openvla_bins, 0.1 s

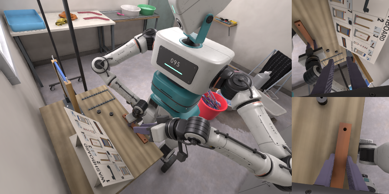R -100 184 957, -29 51 81, 77 -38 52, 29. L -24 131 580, -65 15 75, -73 15 -66, 32. Base. Camera 832, 13 -70 -71

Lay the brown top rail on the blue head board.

128 127 128 128 128 128 0 128 128 128 128 128 128 63 128 128 128
